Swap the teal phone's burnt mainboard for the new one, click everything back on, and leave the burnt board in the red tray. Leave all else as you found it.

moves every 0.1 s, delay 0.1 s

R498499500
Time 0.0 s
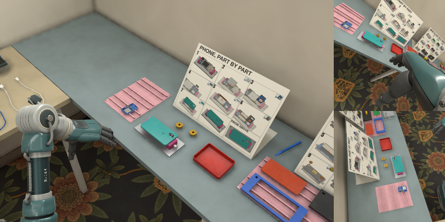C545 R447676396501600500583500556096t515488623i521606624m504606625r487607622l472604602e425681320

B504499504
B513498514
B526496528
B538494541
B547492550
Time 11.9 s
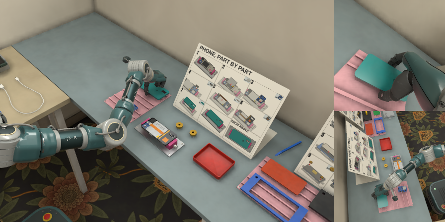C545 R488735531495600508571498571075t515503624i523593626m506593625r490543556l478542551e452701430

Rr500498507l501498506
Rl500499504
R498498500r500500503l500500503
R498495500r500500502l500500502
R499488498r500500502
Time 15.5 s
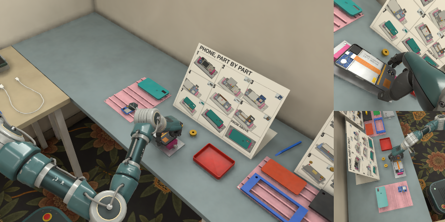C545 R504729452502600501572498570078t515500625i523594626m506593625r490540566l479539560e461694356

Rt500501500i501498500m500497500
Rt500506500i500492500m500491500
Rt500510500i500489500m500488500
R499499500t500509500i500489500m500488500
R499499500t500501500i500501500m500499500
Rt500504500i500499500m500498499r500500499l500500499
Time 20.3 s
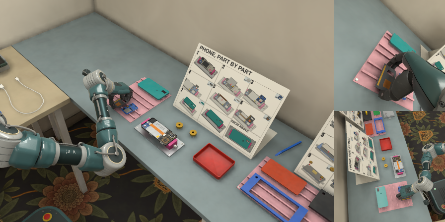C545 R452736509503600502572497569066t515505624i524586626m506586625r490543557l478542552e452714414

hold
Rt500503500i500499500m500498500
Rt501500500i500499500m500499500
Rt500499500i500501500m500501500
Rt500499500i500502500m500502500
Rt500498500i500503500m500503500
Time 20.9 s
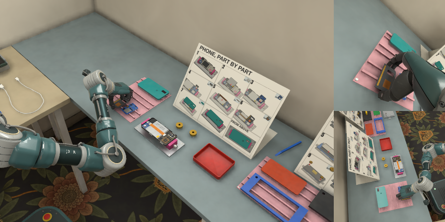C545 R452736509503600502572496569068t515503624i524587626m506587625r490543557l478542552e452714413

Rt500497500i500503500m500503500
Rt500496500i500505500m500506500r500500502l501498502
Rr500497504l500499503
Rt500499500i500503500r500497504l500499504
Rr500500502
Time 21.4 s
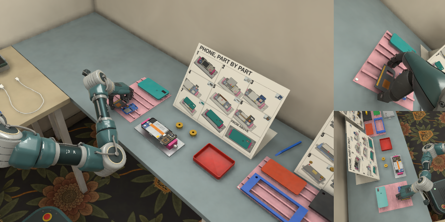C545 R452736509503600502572496569079t515499624i524593626m506594626r490541560l478540554e452714413

R499498500r500500502
R499495500r500500502l501500502
R499490500r500500502
R498486500r500500502
R498484500r500500502l500500502
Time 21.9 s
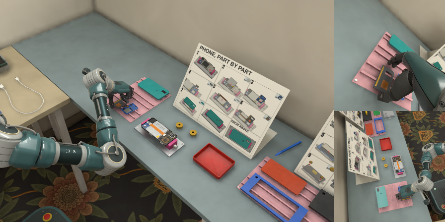C545 R453733509503600502572496569079t515499624i524594626m506594626r490541564l478540557e452714414

R499485500r500500502
R499488500
Rl501499501
hold
hold
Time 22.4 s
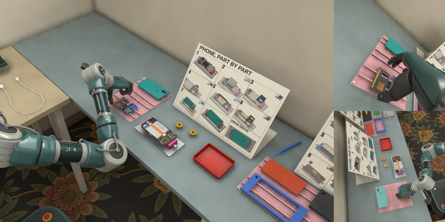C545 R452728509503600502572496569079t515499624i524594626m506594626r490541566l479539560e453711416

hold
hold
hold
R499500500
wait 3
Ri499501500m500499500
Rt500497500i498504500m499487497
Rt500493500i495508499m499464483
Rt500490499i493509498m500454460
Rt500492498i494507498m501469457
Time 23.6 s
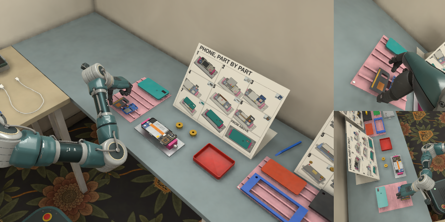C545 R452728509503600502572497569074t515494624i520601625m505565614r490541566l479539560e453712416

Rt500496499m501488474
hold
Rm500499495
hold
hold
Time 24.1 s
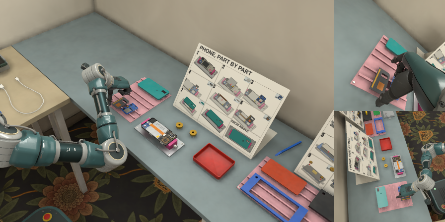C545 R452728509503600502572497569072t515488623i515606623m506544576r490541566l479539560e453712416

R501495497t500503501i500490502m500500499
R504489494t500509501i500484502
R510486488t500511501i500484496
R516486481t500511500i500488490
R524488472t500509496i500489483e515491471
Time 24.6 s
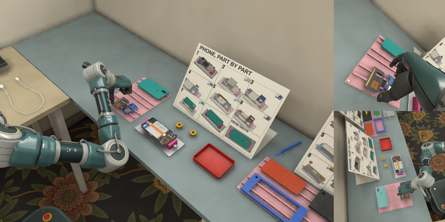C545 R455724506503600502572496569052t515498624i515587622m506544575r490541566l479539560e454710414

R530489466t500511490i501490488
R534492462t501512483i501490493
R535494461t501510486i502490498
R535496461t501511492i501489500
R535498461t501511498i501495500
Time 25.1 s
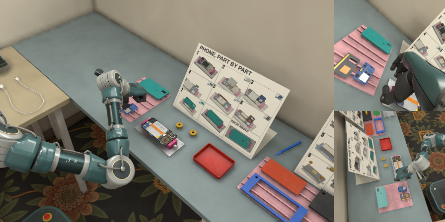C545 R472720487503600502572496570025t516516607i517570607m506544575r490541566l479539560e461706395

R535500461t501511499i500495500
R536501461499500500500t501508500
R536503460t500506500i500497500
R535505461t499497499i500498499m500500499l500500499
R531508465t500497500i500499500m500501500l500500499
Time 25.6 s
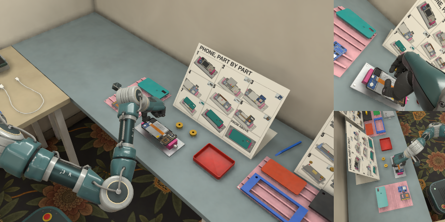C545 R491720467503600501572497570008t517530607i518563608m506543574r490541566l479539560e463700373

R525510471t501500500m500500501l500500501
R517513480t500501499i500498499m500500499r500500499l500500499e497490478
R511514488t500501500i500499500m500500501r500499500l500500501
R504511494t500501500i500499500m500501500l501500500
R500506498t500503499i500497499m500500499r500500499l500500499
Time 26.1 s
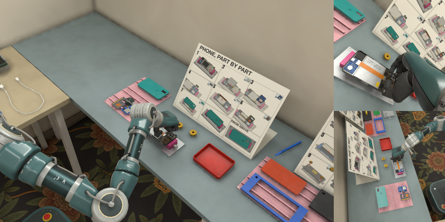C545 R502727455503600501572497570009t517529606i518562608m506543574r490540566l479539560e462695359

Rt501500500i500500499m500500501r500501500l501500500
Rt500501500i500501500m500500501r500500501l500500501
Rt500501501r500500501l500500501
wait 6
R499504500
R499509500
